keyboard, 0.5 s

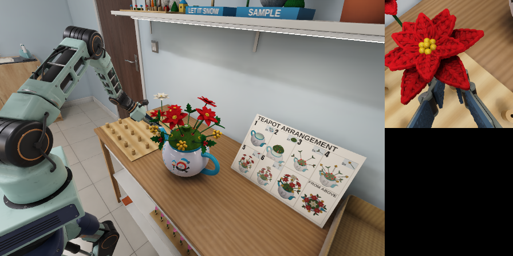R -178 578 913, 67 72 16, 23 1 -97, 17. Base. Camera 666, 2 53 84, 100 -4 0

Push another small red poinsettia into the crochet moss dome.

> d2 f4 w1
